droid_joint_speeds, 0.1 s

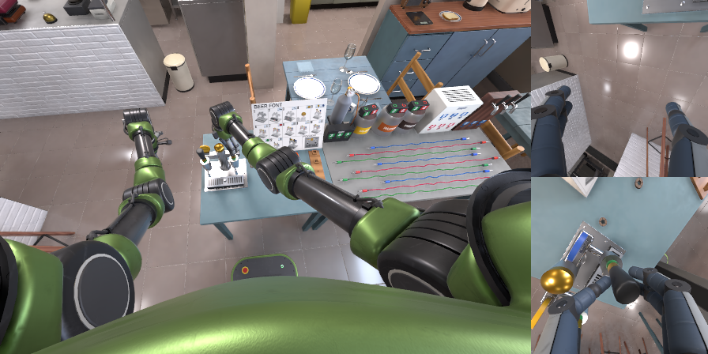R joints -30 48 36 6 -60 166, 649 103 1044, -20 -18 -96, -72 -64 27, 24, tips 0 -20 145, 12 21 146, -12 22 147. L joints 18 36 57 -13 -103 -16, 688 443 1044, 45 16 -88, -89 4 -45, 126, tips 0 75 145, 12 -74 147, -12 -74 147. Torso joints 831. Base. Head -6 63. Camera 99 -4 1816, 45 -5 -89, -10 -99 0

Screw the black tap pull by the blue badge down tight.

[0.01, -0.01, 0.02, 0.56, -0.24, -1.46, 0.75, 0.000, -0.018, 0.000, 0.000, 0.018, 0.001, 0.000, 0.019, 0.001, 0.00, 0.00, 0.00, 0.00, 0.00, 0.00, 0.00, 0.000, 0.000, 0.000, 0.000, 0.000, 0.000, 0.000, 0.000, 0.000, 0.000, 0.000, 0.000, 0.00, 0.00, 0.00]
